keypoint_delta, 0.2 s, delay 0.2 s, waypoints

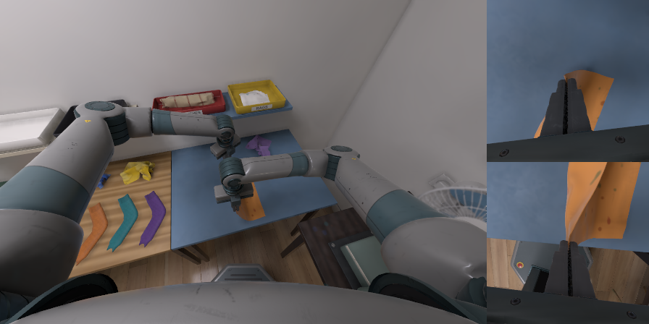R -31 650 268, 1 100 -1, 98 -1 21, 2. L -80 643 508, -4 99 17, 75 -8 66, 2. Base. Head 0 52. Camera 806, 0 79 62, 100 0 0

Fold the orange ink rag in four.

R448533488502499502494499500 L447533490497501496504500502 B500500500 E500500
